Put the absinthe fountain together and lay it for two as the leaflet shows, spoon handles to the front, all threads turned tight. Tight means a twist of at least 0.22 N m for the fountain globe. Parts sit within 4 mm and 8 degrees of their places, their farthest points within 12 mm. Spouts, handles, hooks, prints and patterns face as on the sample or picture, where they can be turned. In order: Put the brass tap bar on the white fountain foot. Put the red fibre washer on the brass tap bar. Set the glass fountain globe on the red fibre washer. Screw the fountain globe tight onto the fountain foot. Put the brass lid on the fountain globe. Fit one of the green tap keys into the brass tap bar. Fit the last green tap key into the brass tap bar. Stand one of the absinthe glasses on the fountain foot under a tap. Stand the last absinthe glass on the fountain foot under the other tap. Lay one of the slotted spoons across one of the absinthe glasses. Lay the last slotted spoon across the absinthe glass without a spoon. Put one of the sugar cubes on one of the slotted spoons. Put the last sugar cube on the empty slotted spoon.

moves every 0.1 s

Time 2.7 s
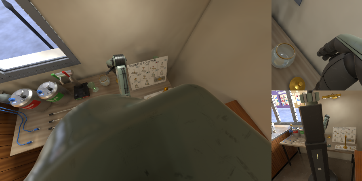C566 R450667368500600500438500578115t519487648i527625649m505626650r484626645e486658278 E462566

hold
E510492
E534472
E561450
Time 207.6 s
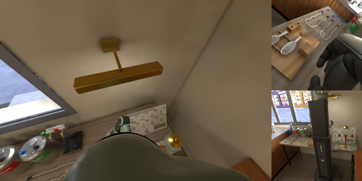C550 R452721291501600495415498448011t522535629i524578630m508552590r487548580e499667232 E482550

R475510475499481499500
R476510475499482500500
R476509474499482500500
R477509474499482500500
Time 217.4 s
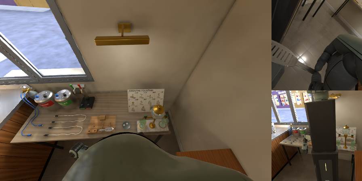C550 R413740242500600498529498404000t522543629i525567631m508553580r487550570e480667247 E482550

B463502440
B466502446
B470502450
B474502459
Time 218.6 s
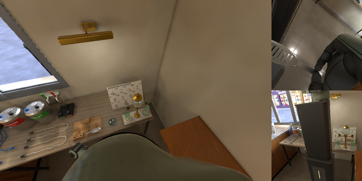C550 R414740242501600498529498404000t522543629i525567631m508553580r487550570e480667247 E482550

R502498504500503500500 B500500500
R503497510501506500500
R505496515501510500500
R506495517502514500500
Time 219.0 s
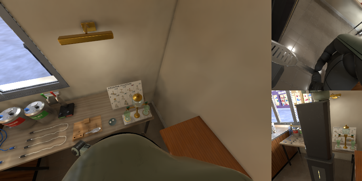C550 R415739246500600499520499402000t522543629i525567631m508553580r487550570e483667247 E482550

R506495517503516499500
R506495517504517499500
R505495517505518499500
R505495516505519499500
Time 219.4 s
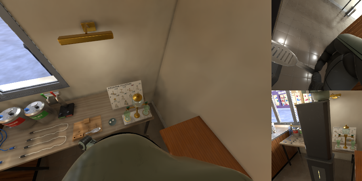C550 R417737254502600504494504400000t522543629i525567631m508553580r487550570e490668246 E482550

R505495514505519499500
R505496514505518498500
R505497514504518498500
R504496513504518498500
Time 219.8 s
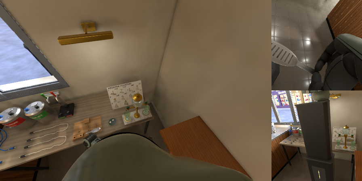C550 R419735260506599509466511407000t522543629i525567631m508553580r487550570e496668243 E482550

R504496513504518497500
R504496514504518497500
R504496513503518497500
R504496513503518498500
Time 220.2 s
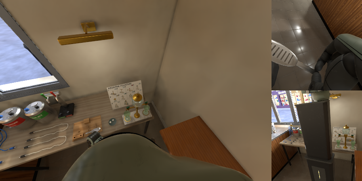C550 R422733266513598511442517420000t522543629i525567631m508553580r487550570e499668240 E482550

R504496514503518498500
R504496514503518497500
R505497514503519497500
R505496515502519498500
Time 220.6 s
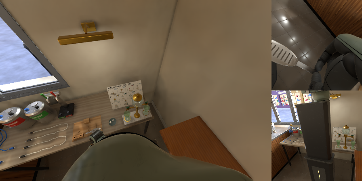C550 R424731273520597510423522441000t522543629i525567631m508553580r487550570e502668238 E482550

R505496515502518498500
R505496515502518497500
R506496515501518497500
R505496515501518498500
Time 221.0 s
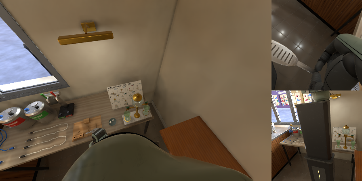C550 R427729279526596505410526465000t522543629i525567631m508553580r487550570e503668237 E482550

R505496515502519498500
R506496515502519498500
R507495514501518498500
R507495515501518499500
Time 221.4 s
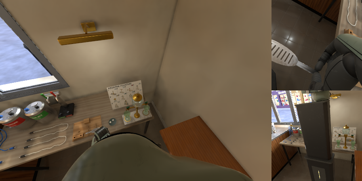C550 R429728286530596499405529493000t523543629i525567631m508553580r487550570e504667235 E482550

R506496515501519499500
R507496515501519498500
R508496515501518498500
R508496515501518498500
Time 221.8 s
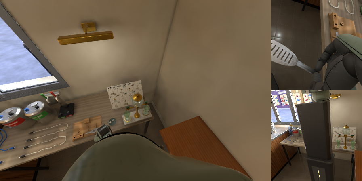C550 R432726292530595491407531520000t523543629i525567631m508553580r487550570e504667234 E482550

R508496515501519498500
R508496514501519499500
R509496514500519499500
R509496514500518499500
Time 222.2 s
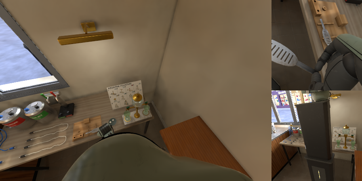C550 R436724298528594482418533547000t523543629i525567631m508553580r487550570e504667233 E482550

R509495514501518499500
R509496513501518499500
R510496513501519499500
R510496513501519499500
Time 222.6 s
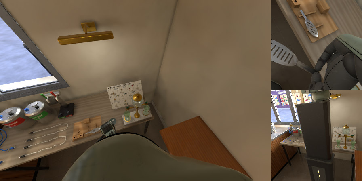C550 R440722304522594476435533568000t523543629i525567631m508553580r487550570e503667233 E482550

R511496512501519499500
R511496512501518499500
R511496512500518499500
R511496511500519500500
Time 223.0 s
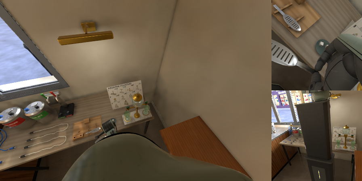C550 R444720309516594471457533584000t523543629i525567631m508553580r487550570e502667233 E482550

R512496511501519500500
R512497510502518499500
R512497510502518499500
R512496509502519500500
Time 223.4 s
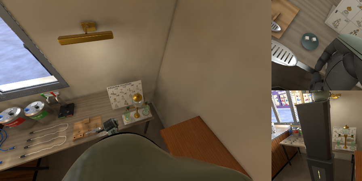C550 R449719314507595469483532593000t523543629i525567631m508553580r487550570e502667233 E482550

R512496509502519500500
R513496509502518499500
R513496509502518499500
R512496508502519500500
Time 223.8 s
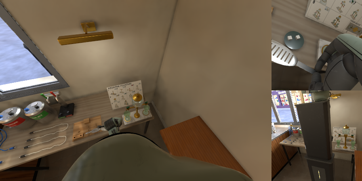C550 R455717318498596471511529595000t523543629i525567631m508553580r487550570e502667233 E482550

R512496508503519500500
R513496508503518499500
R513496507503518498500
R512496507504518498500
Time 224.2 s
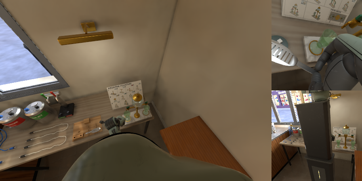C550 R460715322491597477538525589000t523543629i525567631m508553580r487550570e501667233 E482550

R512496507504518499500
R512496507504518499500
R512496506504518498500
R512497506504518497500
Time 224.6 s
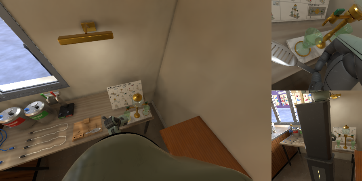C550 R465714325487598486562519576000t523543629i525567631m508553580r487550570e500668234 E482550

R512498506504518497500
R512499507504518497500
R513499507504518496500
R513501507503519496500
